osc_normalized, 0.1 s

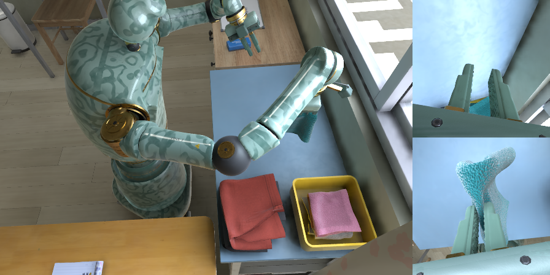R 613 -151 1027, 0 19 -98, -7 -98 -19, 9. L 512 139 1012, 46 -28 -85, 88 0 48, 20. Base. Camera 374 -678 1695, -5 55 -83, 100 -1 -6

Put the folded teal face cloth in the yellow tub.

[0.000, 0.000, 0.000, 0.000, 0.000, 0.000, 0.96, 0.000, 0.000, 0.000, 0.000, 0.000, 0.000, 0.64, 0.053, -0.045, -0.001]
